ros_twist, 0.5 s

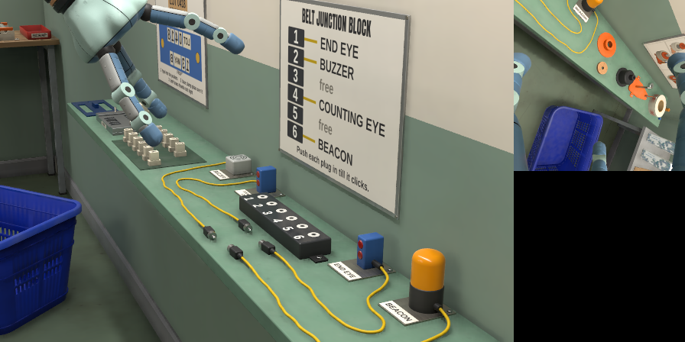R 395 -212 339, 61 -31 -73, -3 -93 37, 142, tips 0 -82 147, 71 41 147, -71 41 147. Base. Camera 62 -980 509, 47 83 -30, 87 -49 0

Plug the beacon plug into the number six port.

twist: {linear: {x: 0.000, y: 0.000, z: 0.000}, angular: {x: 0.00, y: 0.00, z: 0.00}}
gripper: {position: 0.142}
thumb: {thumb_x: 0.000, thumb_y: 0.000, thumb_z: 0.000}
index: {index_x: 0.000, index_y: 0.000, index_z: 0.000}
middle: {middle_x: 0.000, middle_y: 0.000, middle_z: 0.000}
cmd_vel: {linear: {x: 0.050, y: 0.163}, angular: {z: -0.027}}
